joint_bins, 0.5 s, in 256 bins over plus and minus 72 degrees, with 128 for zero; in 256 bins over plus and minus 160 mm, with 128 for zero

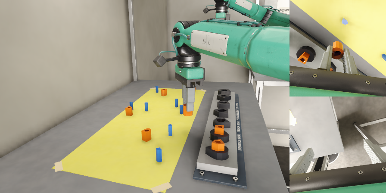R joints 115 65 -88 112 -70 108 -129, 480 -345 267, 0 0 -100, 0 -100 0, 110. L joints 85 76 -79 119 92 -96 79, 472 392 98, 1 0 -100, 57 -82 0, 23. Torso joints 564. Base. Camera 309 1012 326, 43 -86 -29, -90 -43 -5

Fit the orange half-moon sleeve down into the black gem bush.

128 128 128 128 128 128 128 255 124 134 129 155 129 131 211 1 128 128 128 128
